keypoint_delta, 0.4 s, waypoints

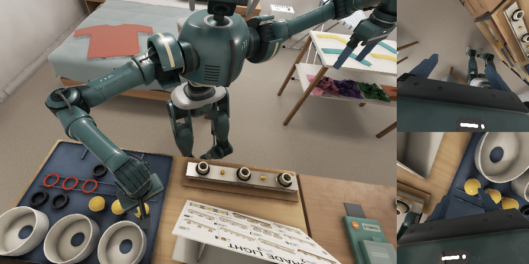R -119 612 164, 0 100 0, -84 0 -54, 68. L 531 335 562, 0 100 0, -89 0 -46, 110. Base. Camera 736, 5 81 58, 100 -7 0

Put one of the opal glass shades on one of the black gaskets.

R483512432494501505504499490 L500500500
